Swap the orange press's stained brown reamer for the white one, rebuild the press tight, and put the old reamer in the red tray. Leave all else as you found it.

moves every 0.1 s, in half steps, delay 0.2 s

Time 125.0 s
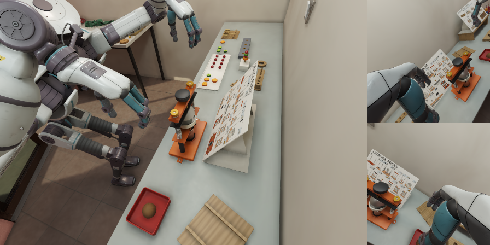C547 R450580331501600500594499466080t521508653i534608654m509608654e356590272 L493580439500600499424501565081t521493653i534392655m509392655e450580556

Le501496496
hold
R499500502
hold
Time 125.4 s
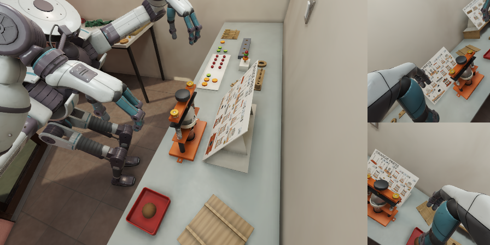C547 R450580329500600500595500468080t521508653i534608654m509608654e356591272 L493580441500600500423500563081t521493653i534392655m509392655e450580557

hold
hold
hold
hold
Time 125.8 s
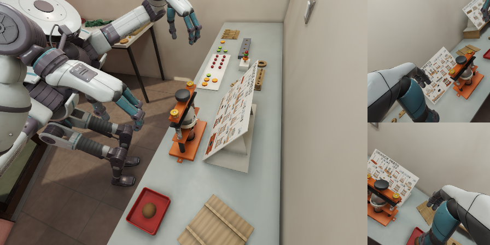C547 R449580330500600500595500467080t521508653i534608654m509608654e356591272 L493580441500600500423500563081t521493653i534392655m509392655e450580557

hold
hold
hold
hold
